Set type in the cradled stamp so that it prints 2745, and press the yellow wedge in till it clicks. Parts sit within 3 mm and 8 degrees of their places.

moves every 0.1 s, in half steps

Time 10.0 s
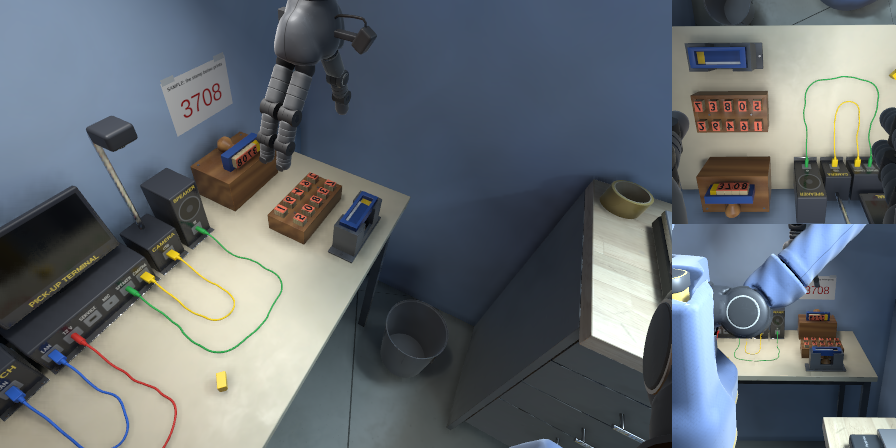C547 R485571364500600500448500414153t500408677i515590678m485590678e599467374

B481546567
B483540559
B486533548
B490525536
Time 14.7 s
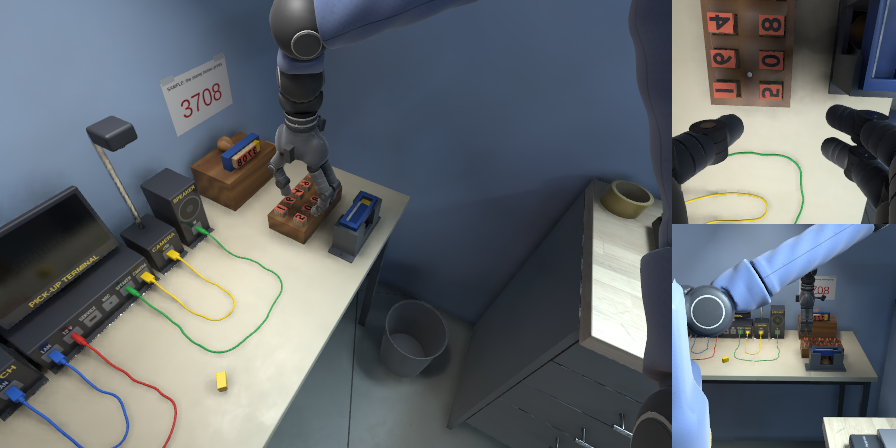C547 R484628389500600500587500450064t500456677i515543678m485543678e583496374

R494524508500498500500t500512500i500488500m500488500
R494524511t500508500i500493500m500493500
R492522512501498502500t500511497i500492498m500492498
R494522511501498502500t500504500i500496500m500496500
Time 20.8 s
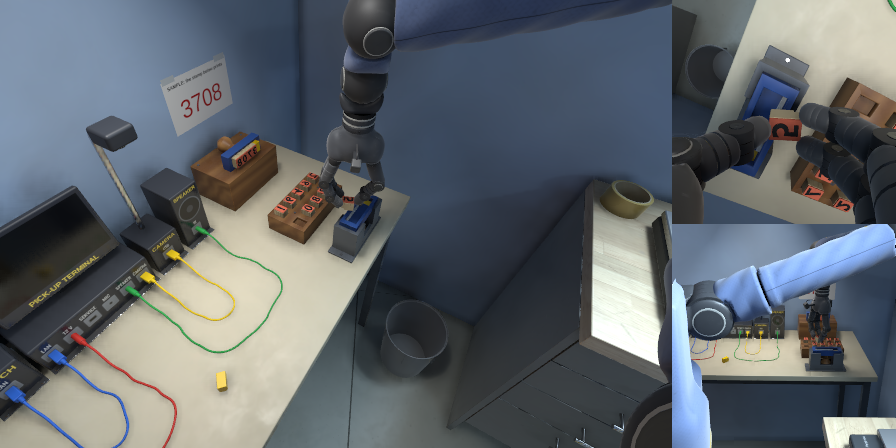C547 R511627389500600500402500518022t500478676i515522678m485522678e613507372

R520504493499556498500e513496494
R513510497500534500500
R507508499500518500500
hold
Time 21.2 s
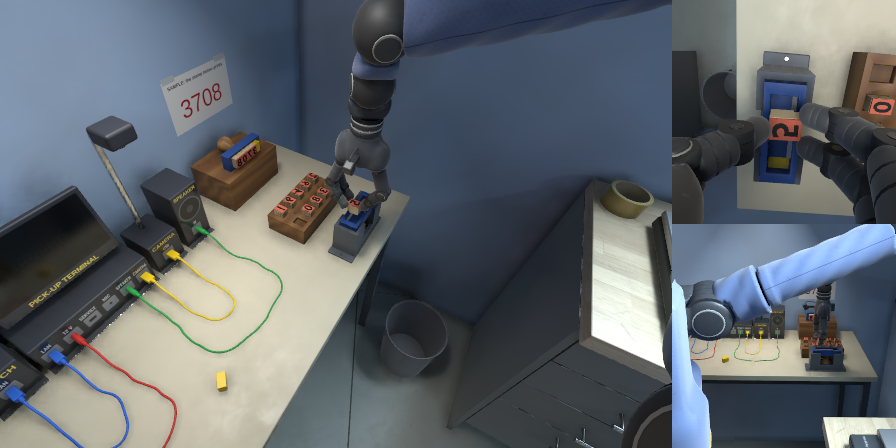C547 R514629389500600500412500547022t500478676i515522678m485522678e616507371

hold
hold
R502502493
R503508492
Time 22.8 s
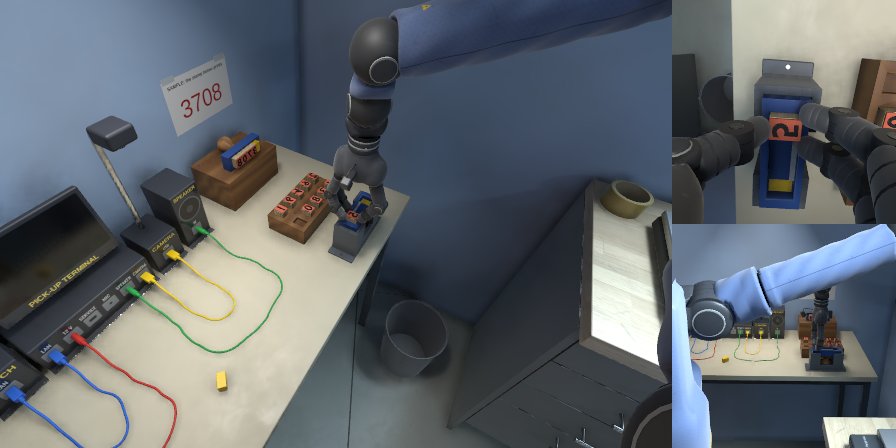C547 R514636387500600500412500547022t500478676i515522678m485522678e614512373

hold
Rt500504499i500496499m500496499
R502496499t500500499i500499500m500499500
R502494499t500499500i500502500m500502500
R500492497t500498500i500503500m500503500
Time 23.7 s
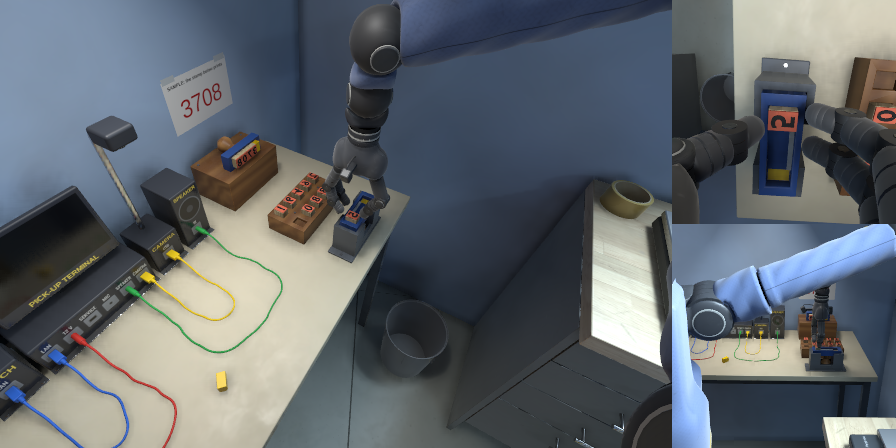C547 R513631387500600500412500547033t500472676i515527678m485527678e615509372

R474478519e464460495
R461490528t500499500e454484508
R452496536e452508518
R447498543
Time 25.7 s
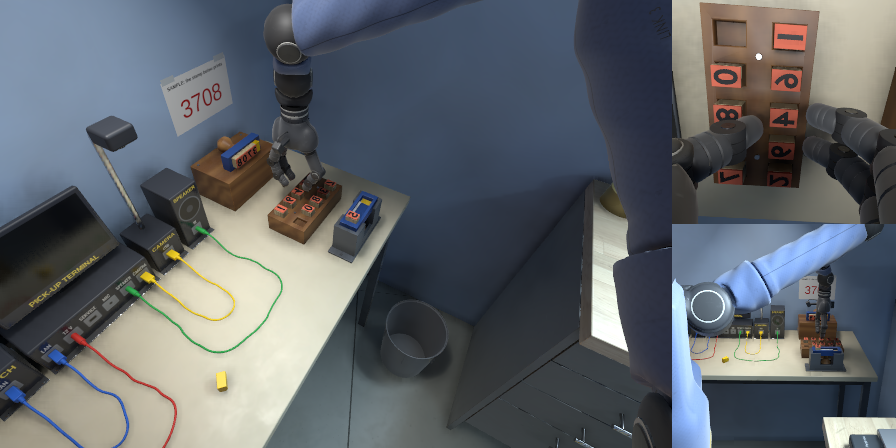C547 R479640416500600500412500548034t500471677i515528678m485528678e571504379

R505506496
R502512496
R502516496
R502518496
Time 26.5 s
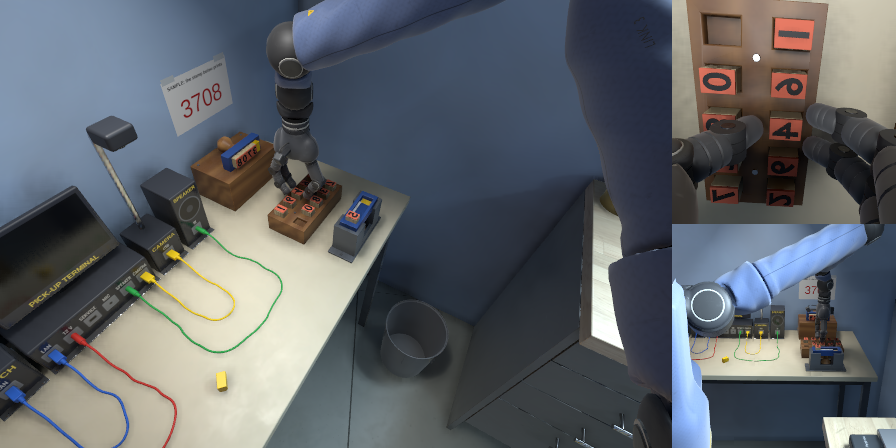C547 R479647416500600500412500548034t500471676i515528678m485528678e570507380

hold
hold
R503496497
hold
Rt500504500i500495500m500495500
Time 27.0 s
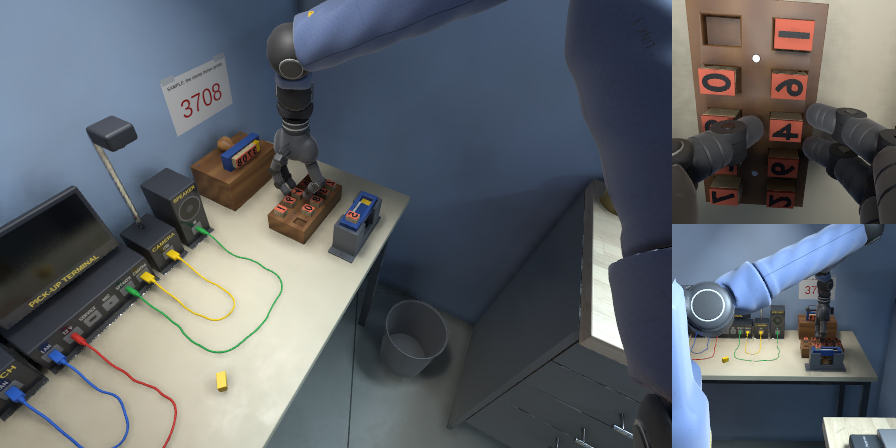C547 R479647416500600500412500548034t500471676i515528678m485528678e570508380

Rt500504500
Rt500504500i500495500m500495500
Rt500504500i500495500m500495500
Rt500504500i500495500m500498500
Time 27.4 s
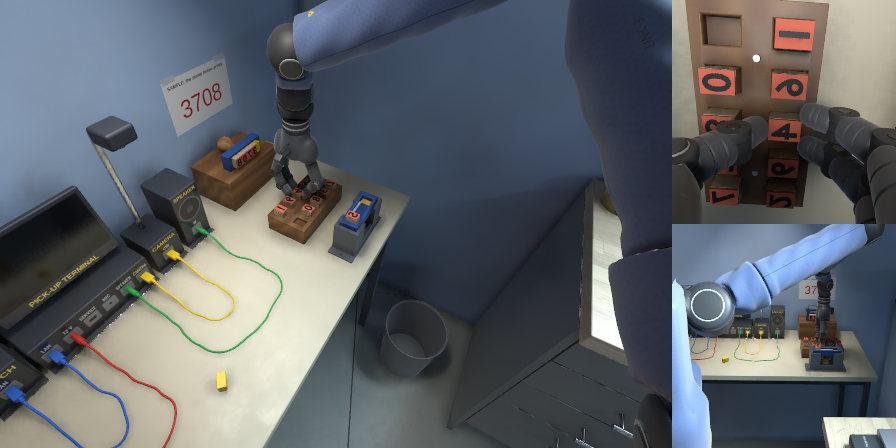C547 R479647416500600500412500548024t500476677i515522679m485523679e570508380

Rt500501500i500499500
Rt500503499i500497499m500496499
Rt500506498i500495498m500494498
R500496497t500509497i500493497m500492497
R500486497
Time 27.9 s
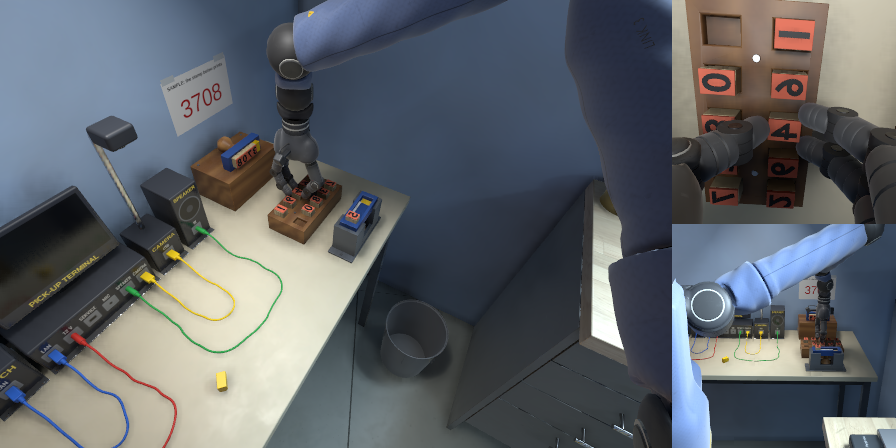C547 R479647416500600500412500548022t500476677i515521678m485522678e570508380

R503474497t500509497i500493498m500492498
R505452496500496500500
R506434495500490500500
R512426490500474500500
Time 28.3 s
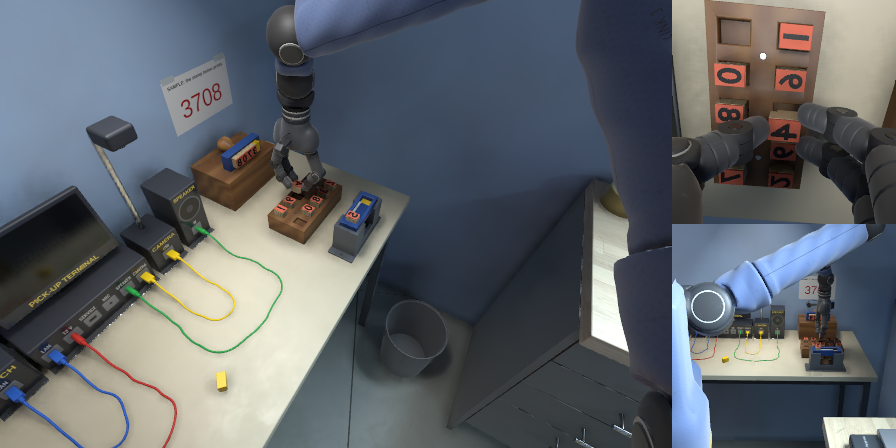C547 R479638416500600500410500545022t500477676i515520678m485521678e573504378

R521430484500454500500
R528446481500430500500e517454477
R537468476500414500500e516456476
R542484475502406499500
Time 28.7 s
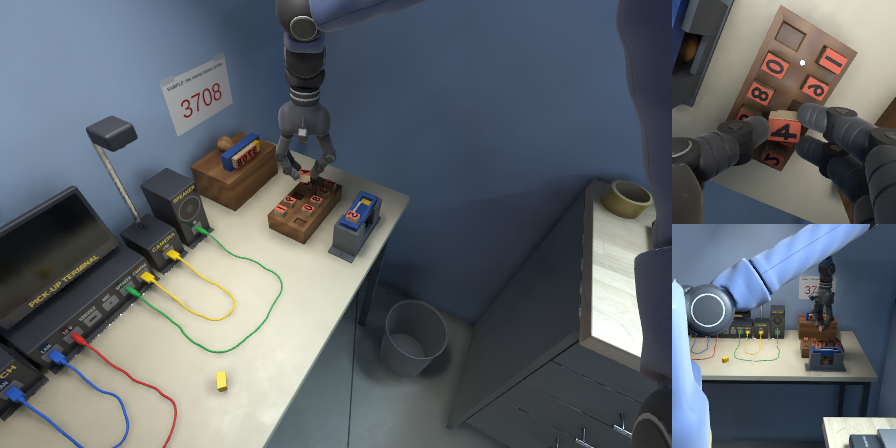C547 R485627412499600500400499498022t500477676i515520678m485521678e579493373

R542494475502404499500
R540496473499404498500
R540496473499404498500e510466478
R540496473500404500500e509464477
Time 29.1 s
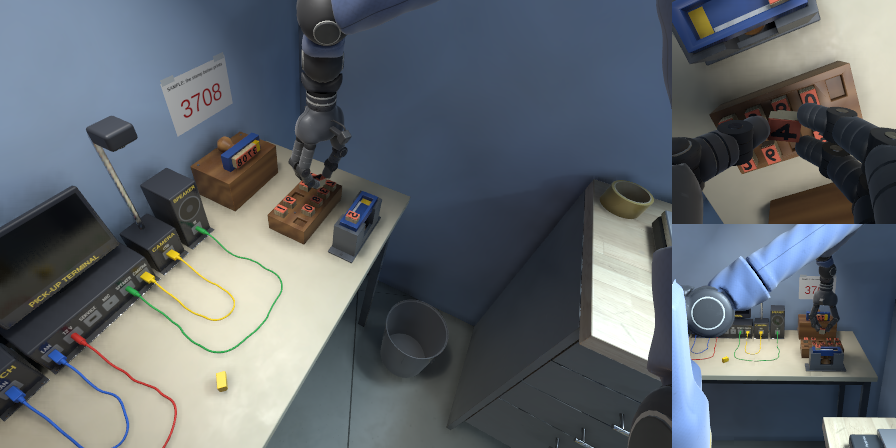C547 R494627407500600500426500432022t500477676i515520678m485521678e583485367

R542496472500404500500e507464475
R542496472500404500500e507464475
R542498475500404500500e505466475
R542498475500404500500e502466475
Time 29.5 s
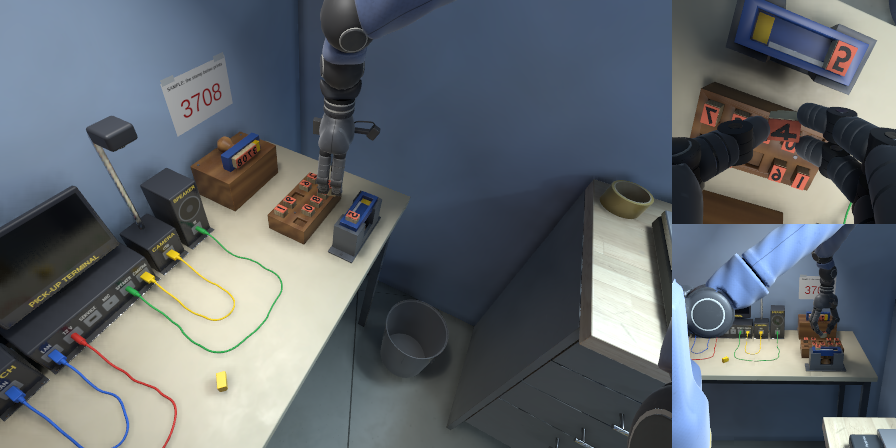C547 R502627401500600501489501401022t500477676i515520678m485521678e585476361

R540496473500404500500e501468473
R540494473500404500500e499468472
R540496473500404500500e504476478
R537496476500412500500e530500495
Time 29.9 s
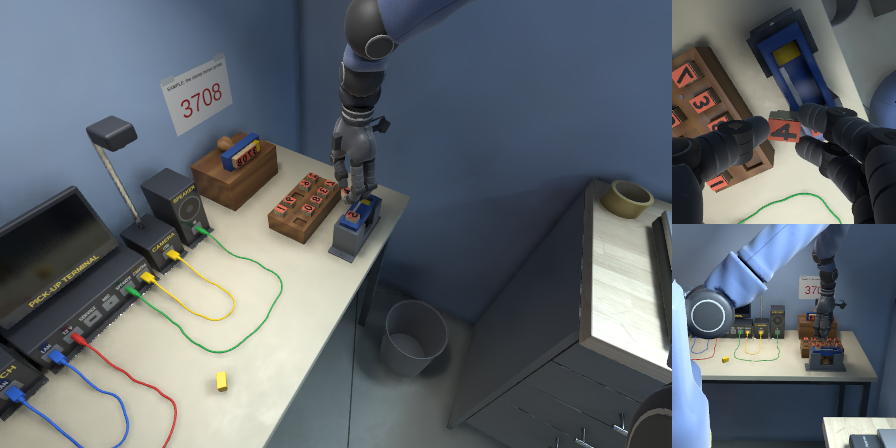C547 R511627396500600501557501418022t500477676i515520678m485521678e587468354

R534500478500422500500e530506501
R527506485500444500500
R515510490499466498500
R505506493499484498500
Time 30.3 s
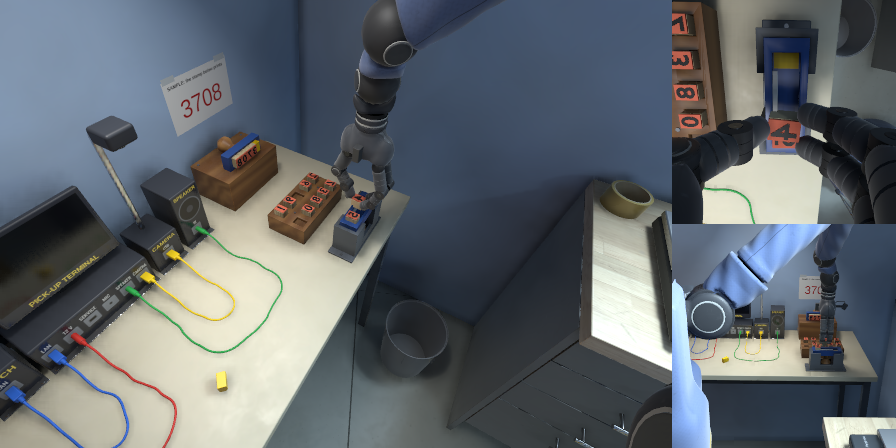C547 R516628393500600500587500450022t500477676i515520678m485521678e590467353

R502500496500494500500
hold
hold
hold
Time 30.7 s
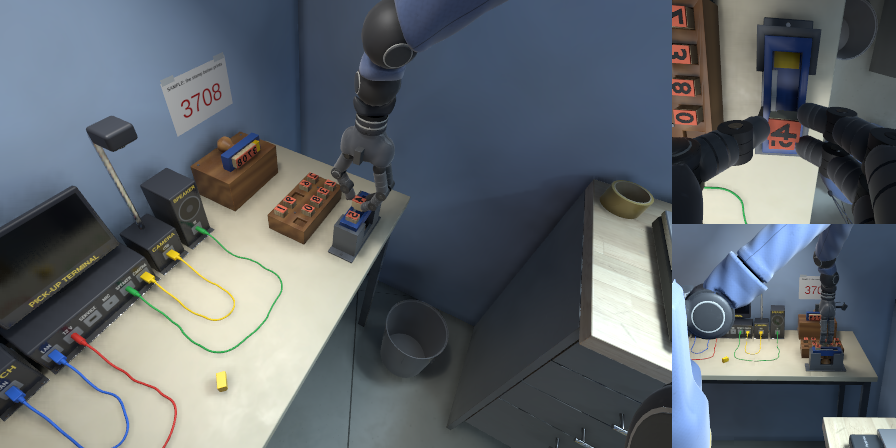C547 R517629393500600500588500453022t500477676i515520678m485521678e590467353

R502502499501498502500
R503508497501496502500
R503510495501494502500
R500510494501494502500
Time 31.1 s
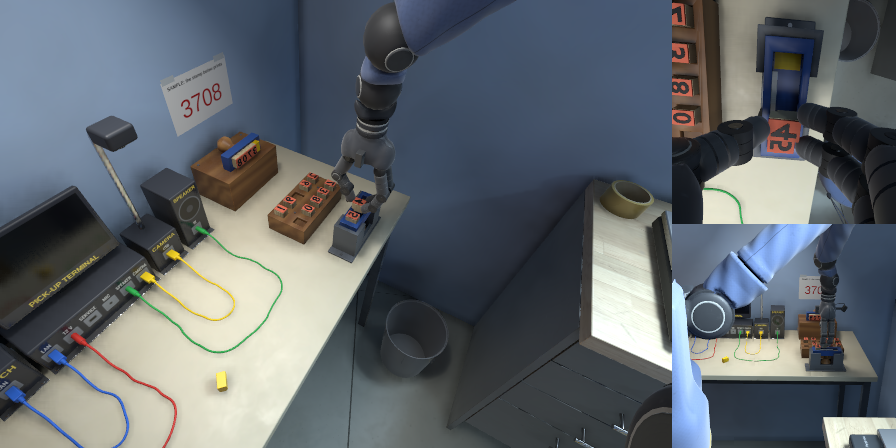C547 R517631393499600501589501455022t500477676i515520678m485521678e591468353

R499510493
R498508491
R499506493
R500506494
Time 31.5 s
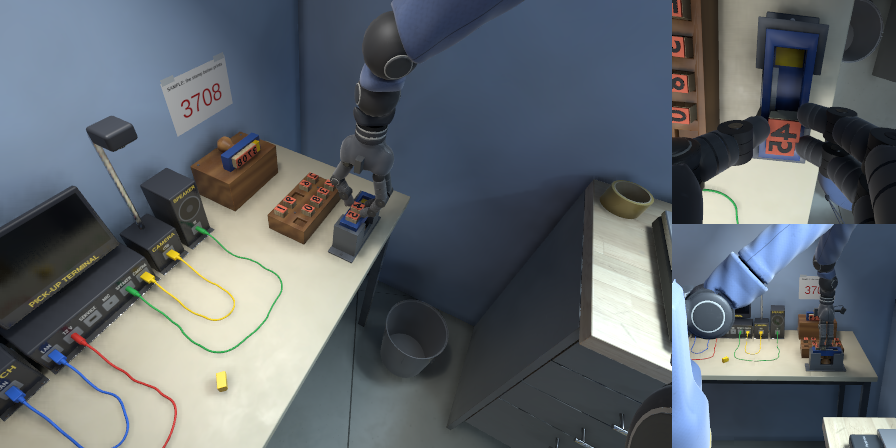C547 R516633392499600501590502456022t500477676i515520678m485521678e590470355

R500508494
R502508496
R500508497
R502506499i500495499
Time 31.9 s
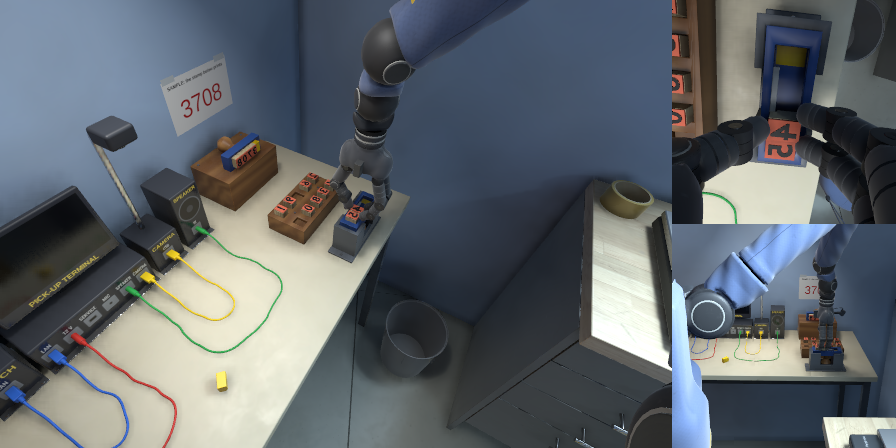C547 R516635391499600501590502456022t500477676i515520678m485521678e590471356

hold
hold
hold
Rt500505498i500497499m500496499
R502496496t500500501i500499500m500499500
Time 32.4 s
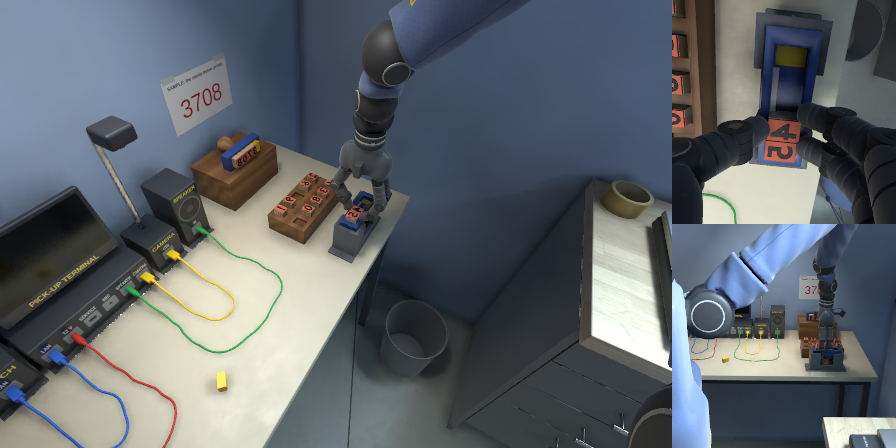C547 R516636391499600501590502456022t500476676i515520678m485521678e590472356

Rt500498500i500502500m500502500
R500492497t500498500i500503500m500503500
R502484499t500497499i500505500m500504500
R502476499t500495500i500506500m500505500
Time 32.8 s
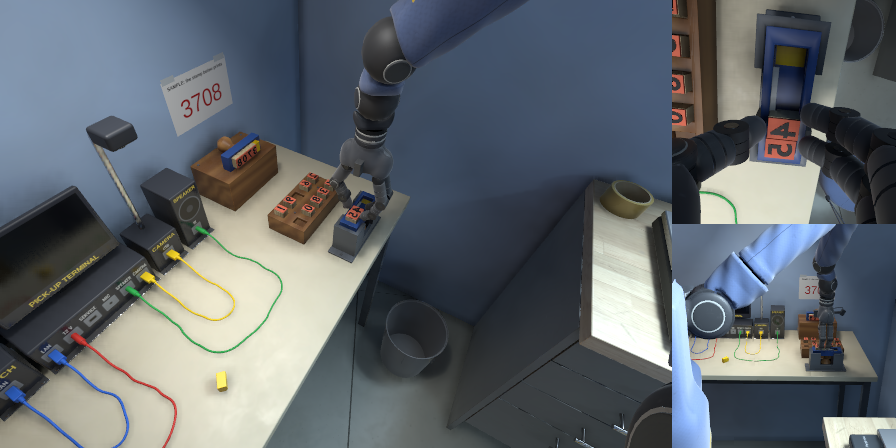C547 R516634391499600501590502456029t500473677i515524678m485524678e590471356

R500468500500506500500t500497500i500505500
R497466503500516500500t500499500
R494478511500536500500e503504503
R490490519500558500500
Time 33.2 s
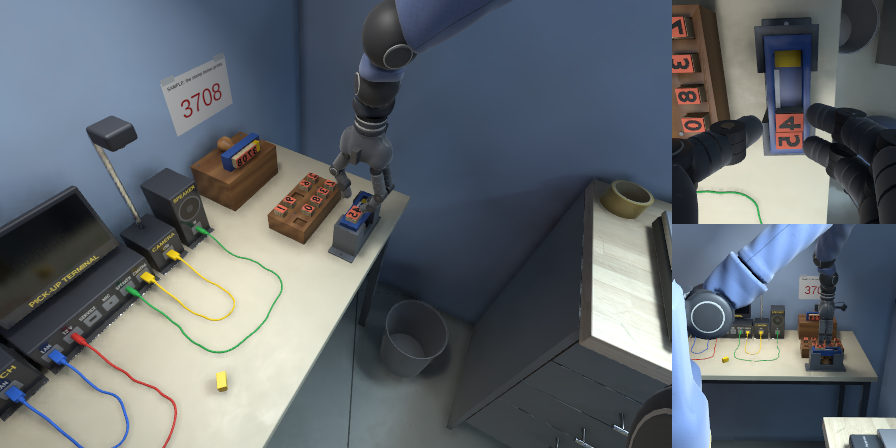C547 R515629393499600501580502440035t500471677i515528678m485528679e592469353

R487496527500576500500
R486498533500588500500
R485498532500594500500
R483496533500596500500e499540533
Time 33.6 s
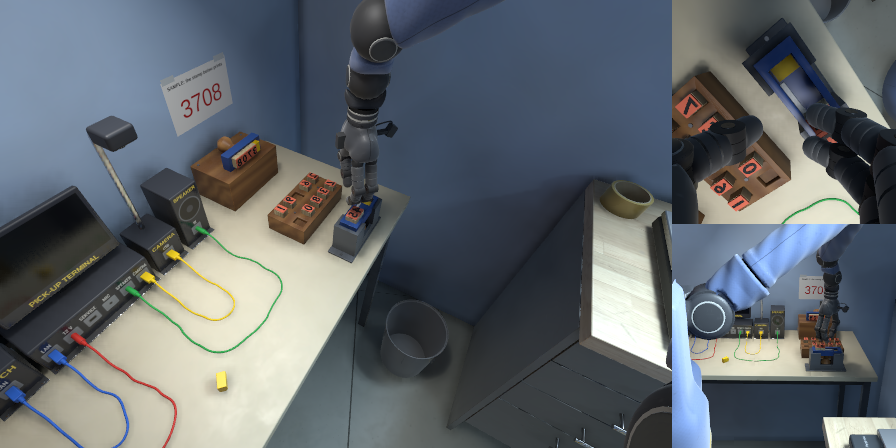C547 R512629401499600501526501403035t500471677i515528678m485528679e594476359

R483494533500596500500
R483496533500594500500
R483498533500594500500
R483498533500594500500
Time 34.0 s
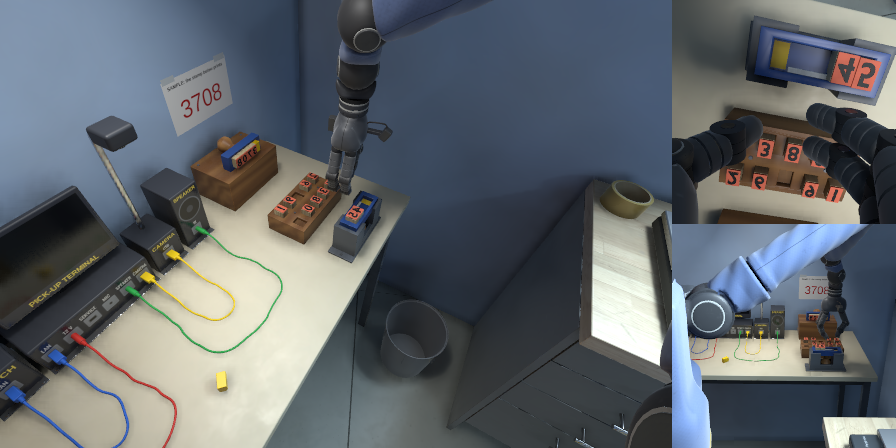C547 R508629409500600501456501410035t500471677i515528678m485528679e595485365

R483498533500596500500e491546529
R483496533500596500500
R483494533500594500500
R485498532500594500500
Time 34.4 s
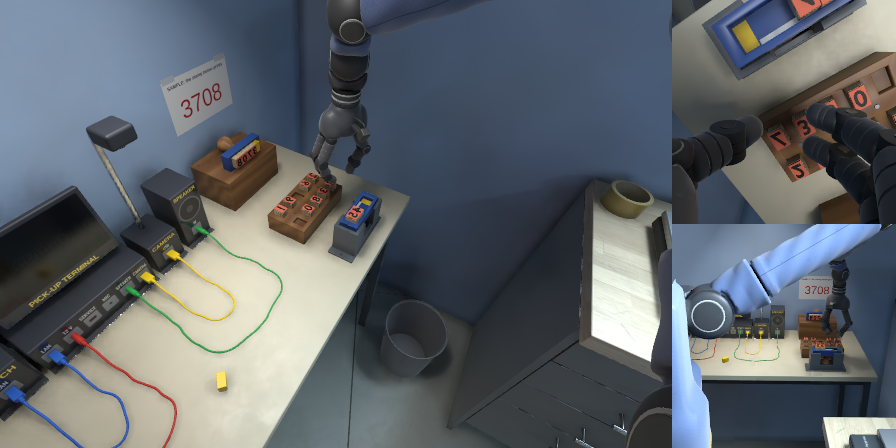C547 R505629417500600500408500461035t500471677i515528678m485528679e595494370

R486504533502596499500
R485512534502594499500e485552529
R485530532501586502500e484558530
R487542525501576502500
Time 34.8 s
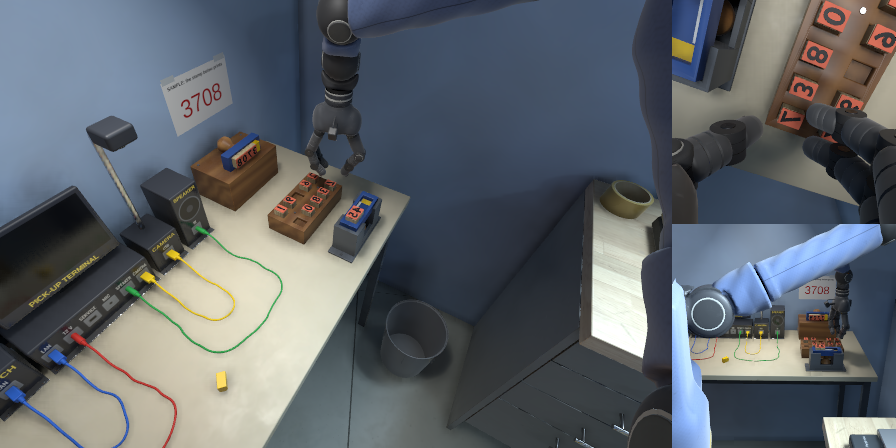C547 R502634424500600500404500527035t500471677i515528678m485528679e593504376

R493538517501556502500
R495524510501534502500
R498508501501516502500
hold
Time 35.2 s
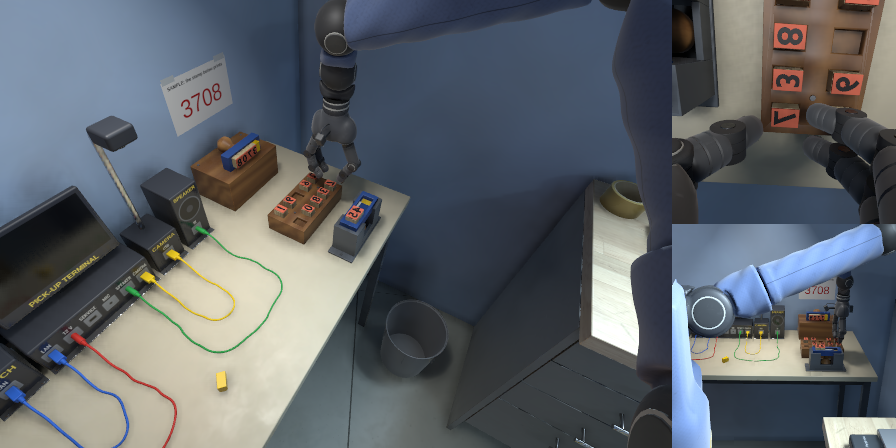C547 R501639426500600500412500548035t500471677i515528678m485528679e592512379

hold
R502496499
hold
hold
R500498497
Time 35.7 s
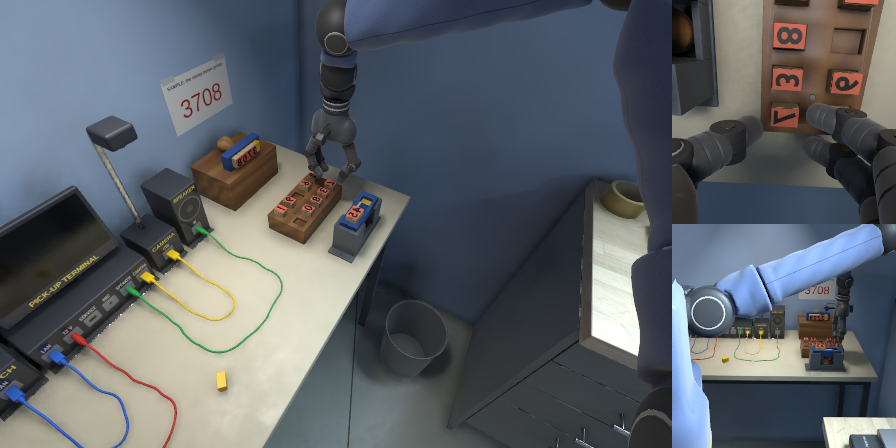C547 R500639426499600500412499548035t500471677i515528678m485528679e592512379

R502502496
R503508497
R502512499
R502516499
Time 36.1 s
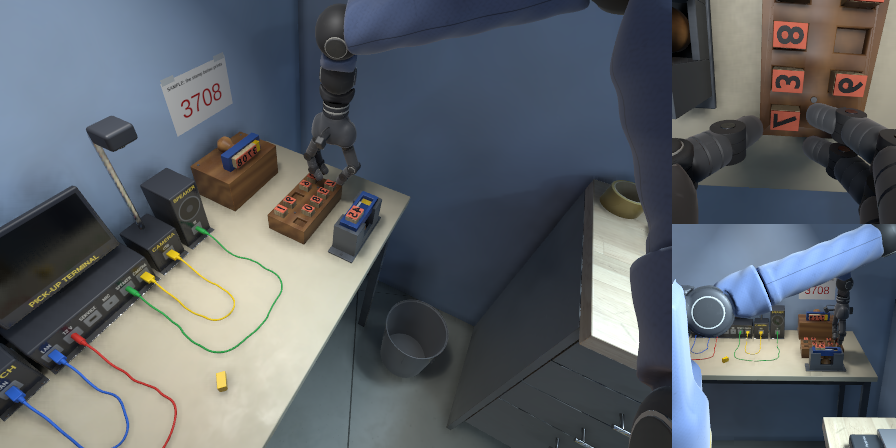C547 R500642427500600500412500548035t500471677i515528678m485528679e592513380

R500518497
R502516496
R502514496
R500508497500500500500
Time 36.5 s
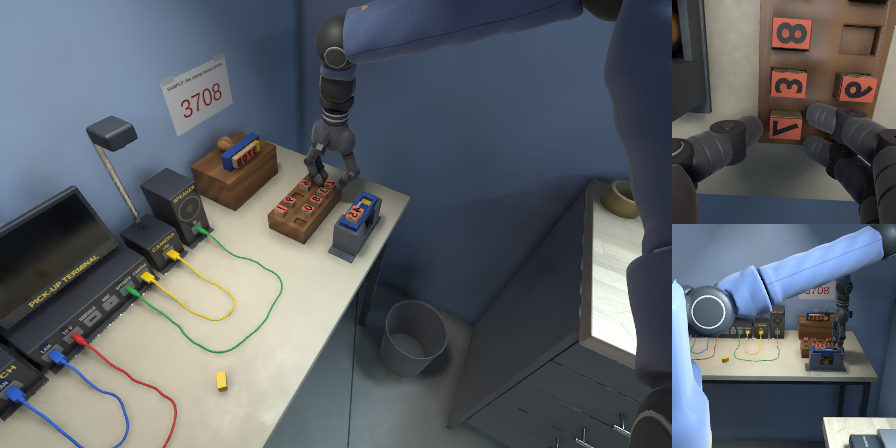C547 R501646426500600500412500548035t500471677i515528678m485528679e592516381

R502504499
hold
hold
hold
Rt500505500i500494500m500494500
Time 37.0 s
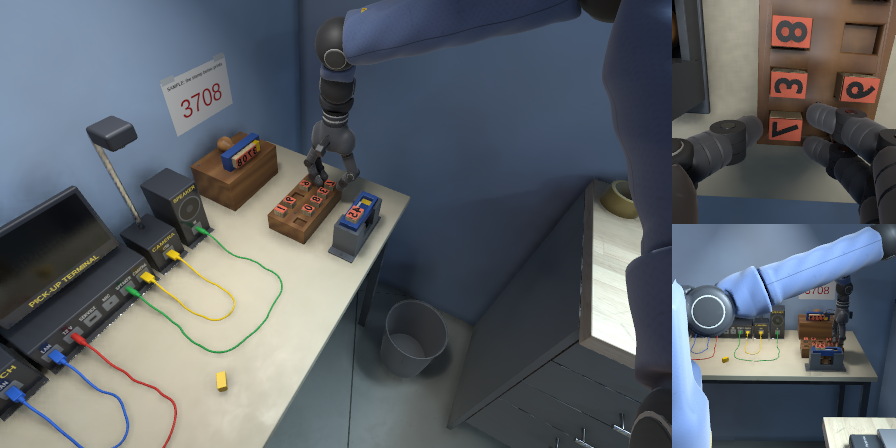C547 R501647427500600500412500548035t500471677i515528678m485528679e591516381

hold
Rt500505500i500494500m500494500
Rt500505500i500494500m500494500
Rt500501500i500498500m500498500
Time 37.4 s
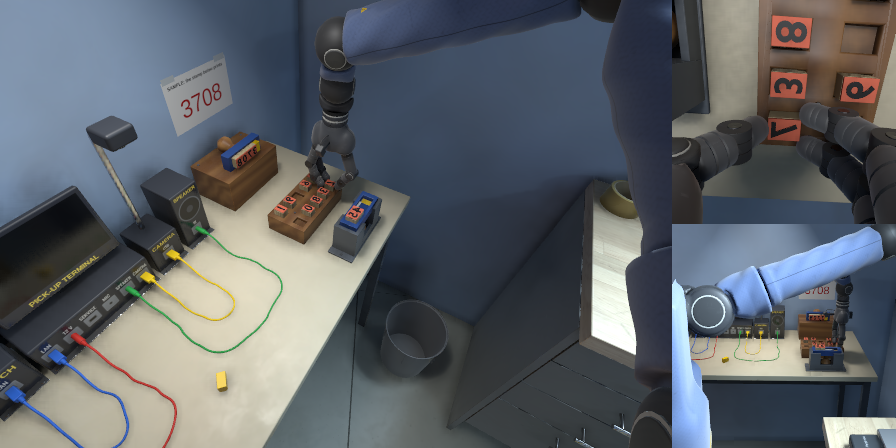C547 R501647427500600500412500548024t500476677i515522679m485522679e591516381

Rt500503499i500497499m500497499
Rt500507497i500495497m500494497
Rt500509496i500493497m500493497
R502490496t500509497
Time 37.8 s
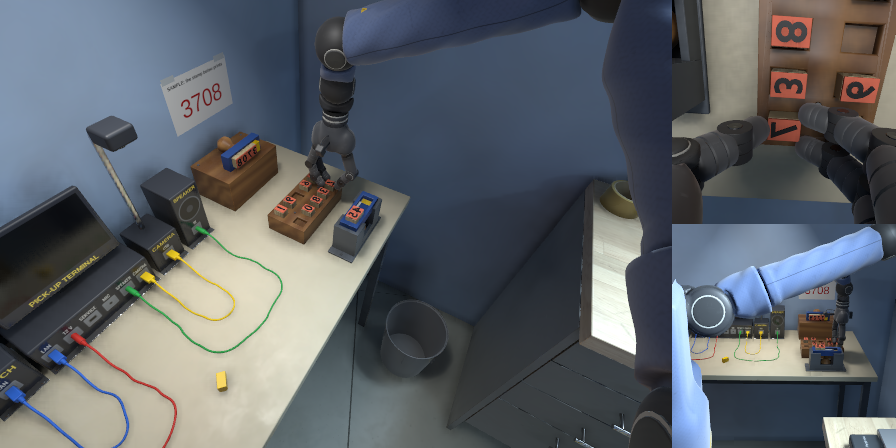C547 R501647427500600500412500548022t500477676i515521678m485521678e591516381

R502480496i500493498m500493498
R502462496500498500500
R502442496500496500500
R503430492502482499500
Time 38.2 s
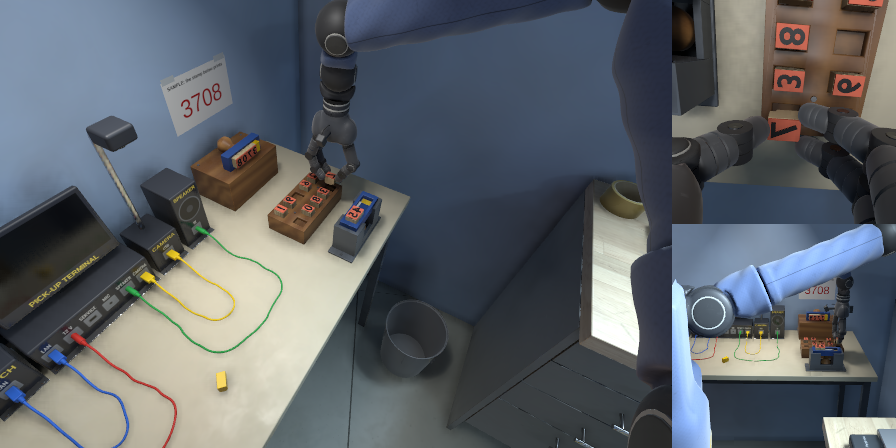C547 R501638426500600500411500545022t500477676i515521678m485521678e593513380

R509426487502464499500e499448480
R513438478500442500500e500444476
R518458471499420498500
R521478469499408498500
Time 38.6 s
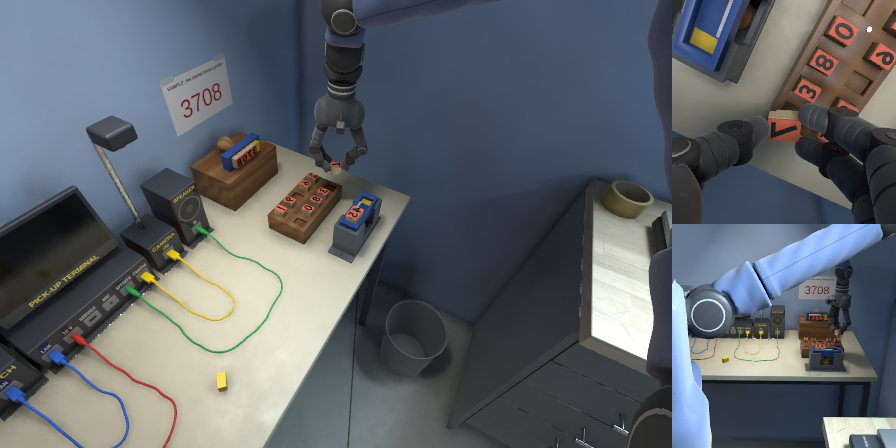C547 R503627421500600501400500497022t500477676i515521678m485521678e594500374

R521488469500406500500
R522496468500404500500
R522496468500404500500e497460479
R521496466499404498500e492458478
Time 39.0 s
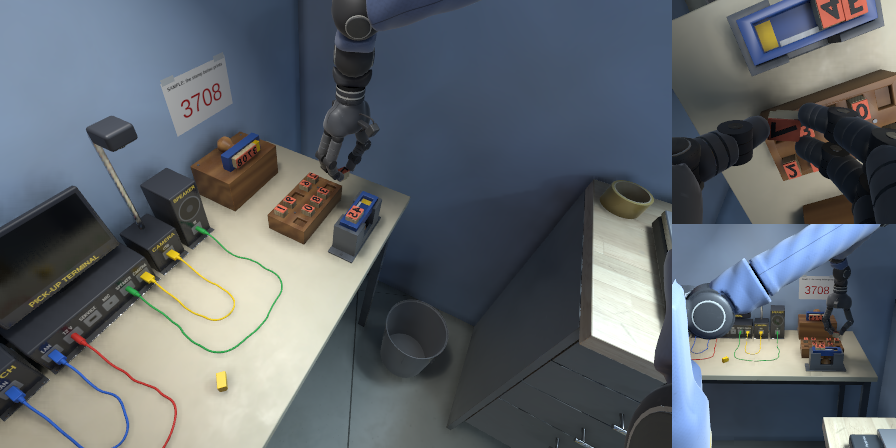C547 R508627415500600501426501432022t500477676i515521678m485521678e596491369

R521494466500404500500e492462478
R521496469500404500500e494464478
R522496470500404500500e492466478
R522498468500404500500e490466477
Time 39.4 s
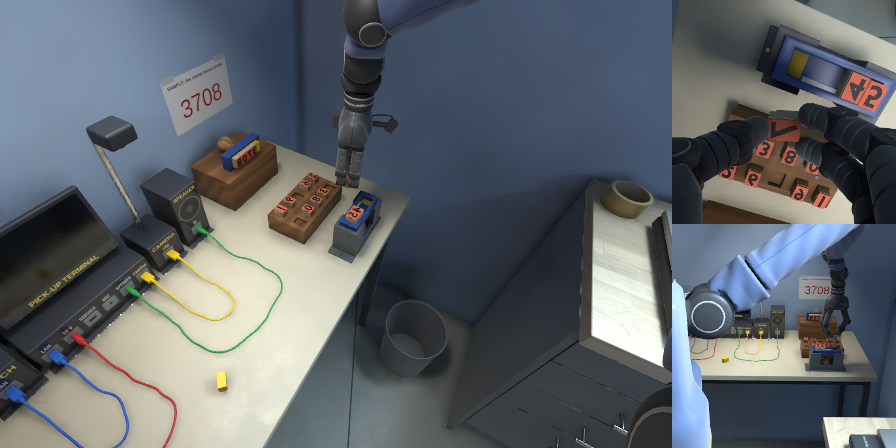C547 R512627409500600501490501401022t500477676i515521678m485521678e594481363

R521498466498404501500e490466477
R521496466498404501500
R522496468500404500500
R521496469500408500500
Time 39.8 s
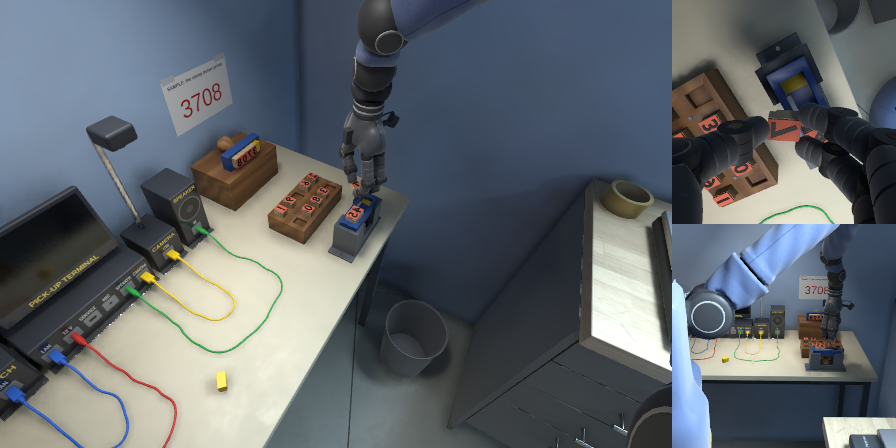C547 R516627402500600501558500418022t500477676i515521678m485521678e593472356

R518496471500414500500
R516502476500432500500
R510508484500454500500e485494497
R506508492500476500500
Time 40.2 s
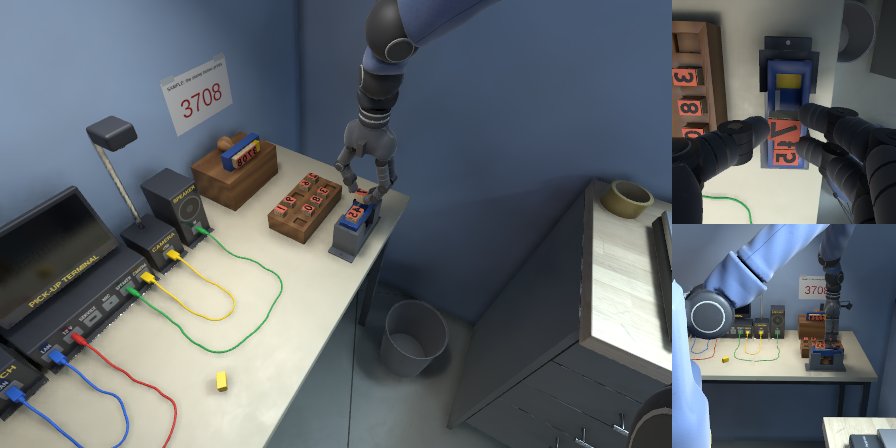C547 R518628398500600501587500451022t500477676i515521678m485521678e590467353

R505502496
hold
R500496497500500500500
hold
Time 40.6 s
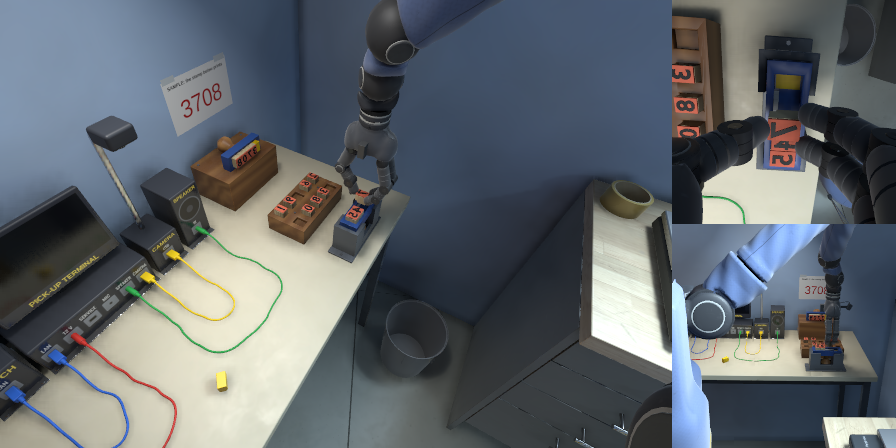C547 R519629398500600500588500453022t500477676i515521678m485521678e590467352

R502500496
R505504493500500503500
R506508492501500504500
R503510492
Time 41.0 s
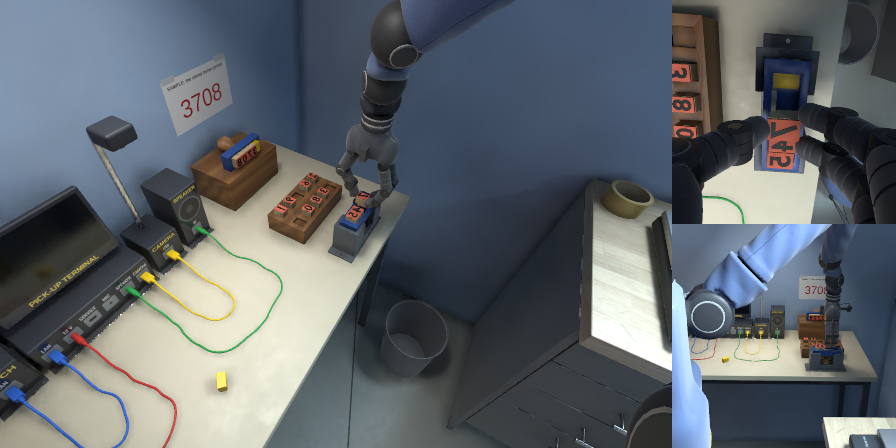C547 R519631397498600501588502453022t500477676i515521678m485521678e591468353

R501510492501500502500
R499508493501500502500
R499506493
R499506493
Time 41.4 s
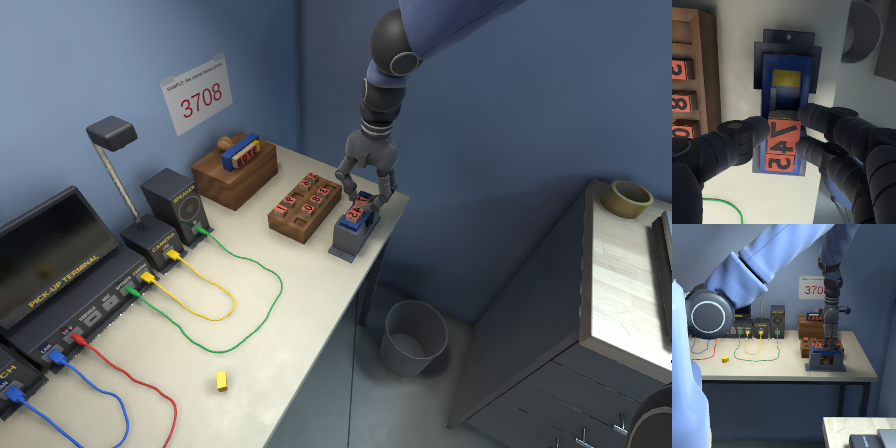C547 R519633396498600501588503453022t500477676i515521678m485521678e592470354

R499506496
R500508497
R502508499
R502506499
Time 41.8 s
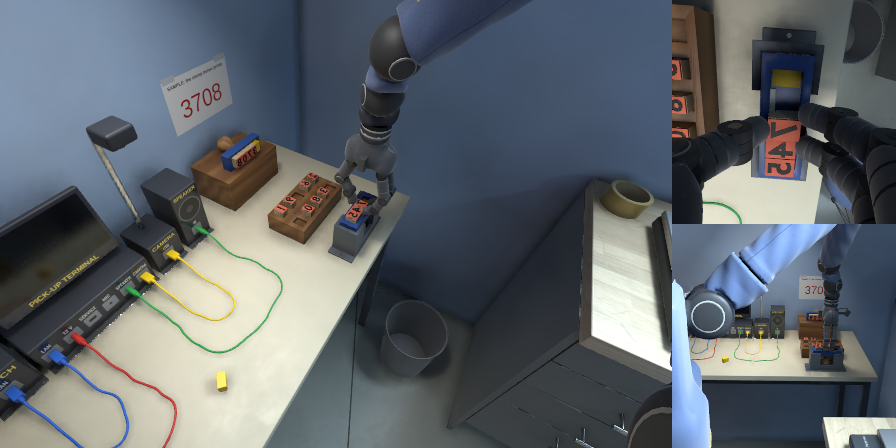C547 R519635396498600501588503453022t500477676i515521678m485521678e591471355

R500502497
R500500497
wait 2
Rt500505499i500497499m500496499
R503494497t500499500i500499500m500499500
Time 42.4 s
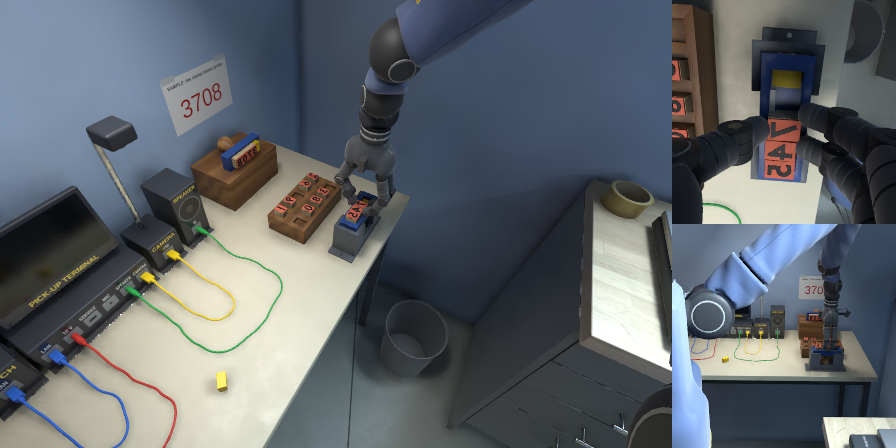C547 R519636396498600501588503453022t500476676i515521678m485521678e591472356

Rt500499500i500502500m500502500
R500492497t500498500i500503500m500503500
R500484497t500497500i500504500m500504500
R500476497t500496500i500504500m500504500
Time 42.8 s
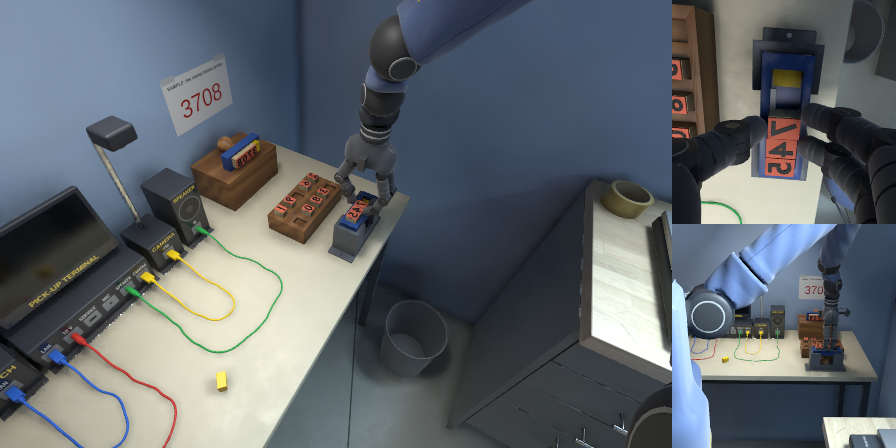C547 R519634396498600501588503453028t500474677i515524678m485524678e592471355

R495468504t500498500i500504500m500504500
R488466513t500499500
R471478533
R454492551499500498500e447518525
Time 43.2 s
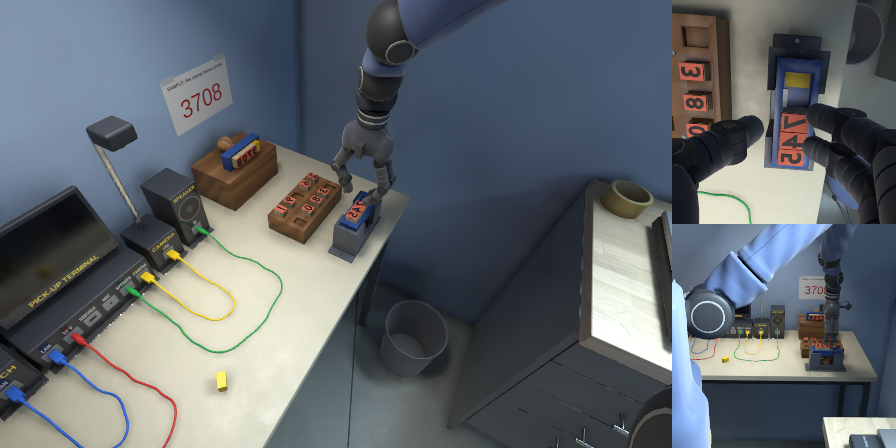C547 R515629399498600502588503453034t500471677i515528678m485527678e590469354

R438498569
R431498579
R429504583500500500500
R432510580502500499500
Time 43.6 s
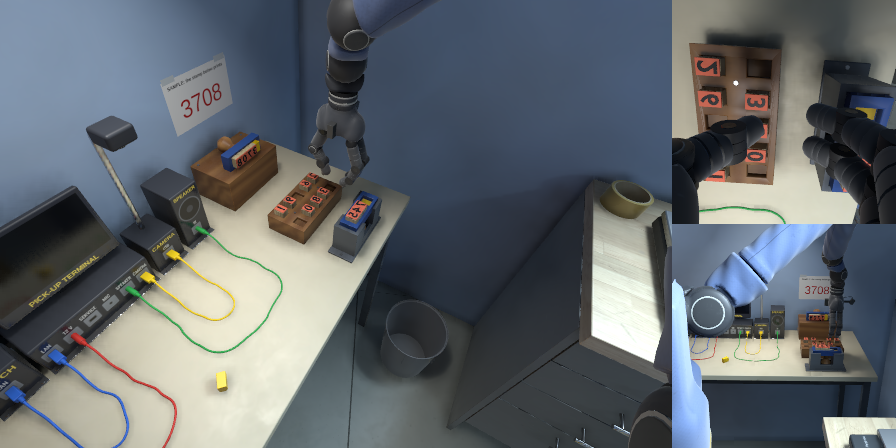C547 R501630417499600500588501453034t500471677i515528678m485528678e574475361

R435528575502500499500
R441542567
R460540548
R477526528
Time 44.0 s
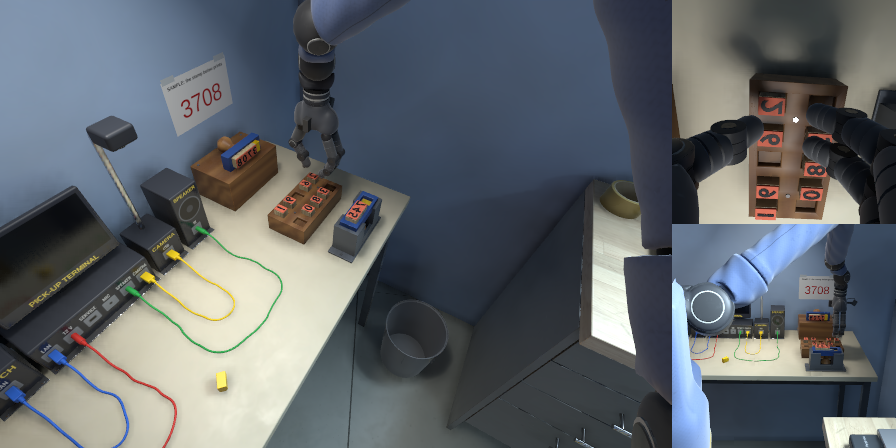C547 R489638432501600499588499453034t500471677i515528678m485528678e558485368

R491508511
R498498501
hold
hold
